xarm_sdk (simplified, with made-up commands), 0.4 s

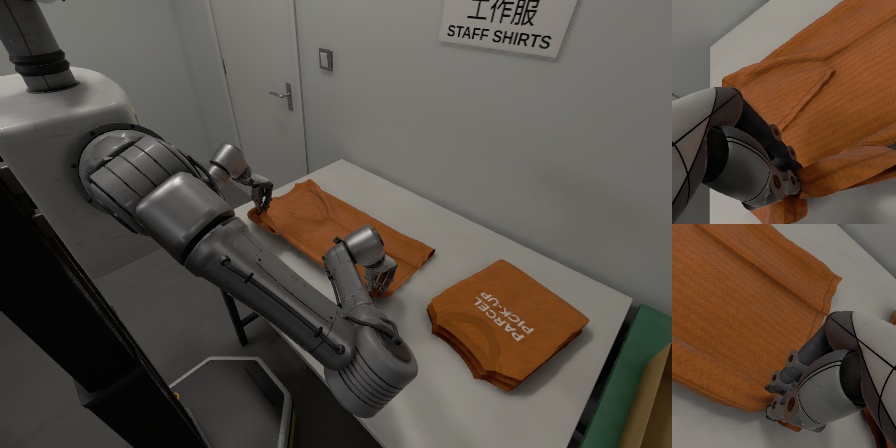R 505 -296 53, -19 0 -98, 98 0 -19, 0, tips 17 40 136, 26 55 136, 9 57 136, -12 51 131. L 449 168 125, -15 -1 -99, -98 -14 15, 0, tips 17 -42 135, 25 -54 135, 9 -55 137, -11 -51 132. Base. Camera 3 -677 792, 53 57 -63, 72 -70 -2
right.set_servo_cartesian([505.3, -296.2, 52.8, -169.1, -0.1, 90.3])
right.set_gripper_position(0)
right.move_thumb(16.7, 40.2, 135.6)
right.move_index(26.2, 54.8, 135.9)
right.move_middle(9.5, 57.4, 135.9)
right.move_ring(-11.5, 51.2, 131.5)
left.set_servo_cartesian([449.3, 168.3, 125.0, 171.3, 0.6, -82.1])
left.set_gripper_position(0)
left.move_thumb(17.0, -41.5, 134.8)
left.move_index(24.7, -54.3, 135.2)
left.move_middle(8.6, -54.5, 136.7)
left.move_ring(-11.0, -51.1, 131.6)
base.move(0.0, 0.0, 0.0)

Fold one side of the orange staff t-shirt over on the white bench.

right.set_servo_cartesian([527.8, -297.1, 61.5, -161.6, 0.1, 90.2])
right.move_thumb(23.0, 85.1, 111.8)
right.move_index(18.2, 30.5, 123.1)
right.move_middle(5.8, 44.2, 129.0)
right.move_ring(-11.5, 50.8, 131.1)
left.set_servo_cartesian([506.8, 169.3, 149.4, 166.6, 0.2, -88.3])
left.move_thumb(22.9, -82.9, 112.7)
left.move_index(19.8, -33.1, 123.6)
left.move_middle(4.8, -39.3, 128.0)
left.move_ring(-11.0, -51.8, 131.6)
base.move(-0.1, 0.0, 0.0)
